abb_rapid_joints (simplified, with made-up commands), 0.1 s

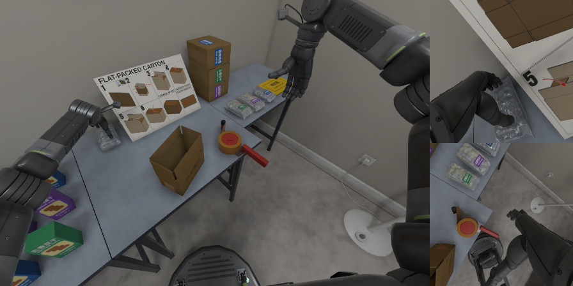R joints 109 39 -91 62 102 -105 85, 544 -262 1100, -33 58 -75, 37 -65 -67, 96, tips 15 -36 106, 21 130 107, 4 130 108, -12 130 104, -31 125 84. L joints 66 36 -54 50 31 -59 49, 686 442 852, 8 5 -100, -83 -55 -9, 81, tips 15 1 124, 21 -94 125, 4 -95 125, -12 -95 121, -28 -96 106. Torso joints 286. Base. Head -6 46. Camera 96 -8 1374, 66 -7 -75, -11 -99 1
T_ROB_R: MoveAbsJ [108.8,39.2,-90.6,62.3,101.6,-105.0,85.5], v10, fine, tool0;
T_ROB_R: g_MoveTo 96.0;
T_ROB_R: Set_thumb [15.1,-36.5,105.9];
T_ROB_R: Set_index [21.2,129.6,106.8];
T_ROB_R: Set_middle [4.1,129.9,107.8];
T_ROB_R: Set_ring [-12.5,130.5,104.2];
T_ROB_R: Set_little [-30.9,124.6,83.7];
T_ROB_L: MoveAbsJ [65.6,36.3,-54.4,49.6,31.1,-58.6,49.2], v10, fine, tool0;
T_ROB_L: g_MoveTo 80.6;
T_ROB_L: Set_thumb [15.2,1.0,124.0];
T_ROB_L: Set_index [21.1,-94.5,125.4];
T_ROB_L: Set_middle [4.1,-94.7,125.1];
T_ROB_L: Set_ring [-12.1,-94.9,121.3];
T_ROB_L: Set_little [-27.5,-96.3,106.5];
Set_torso [285.6];
Set_base [0.0,0.0,0.0];
Set_head [-6.1,45.9];

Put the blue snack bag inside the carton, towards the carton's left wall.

T_ROB_R: MoveAbsJ [108.8,39.1,-90.6,62.1,101.6,-105.0,85.4], v10, fine, tool0;
T_ROB_R: Set_thumb [14.6,-36.8,105.8];
T_ROB_R: Set_index [21.3,129.8,106.7];
T_ROB_R: Set_middle [4.1,130.1,107.7];
T_ROB_R: Set_ring [-12.4,130.4,104.6];
T_ROB_R: Set_little [-30.5,125.0,83.4];
T_ROB_L: MoveAbsJ [65.0,35.2,-54.2,46.8,31.6,-57.0,48.2], v150, fine, tool0;
T_ROB_L: g_MoveTo 80.4;
T_ROB_L: Set_thumb [15.2,0.9,124.0];
T_ROB_L: Set_index [21.1,-94.7,125.4];
T_ROB_L: Set_middle [4.0,-93.9,125.2];
T_ROB_L: Set_ring [-12.2,-94.7,121.3];
T_ROB_L: Set_little [-27.6,-96.1,106.6];
Set_base [0.0,-0.2,0.0];
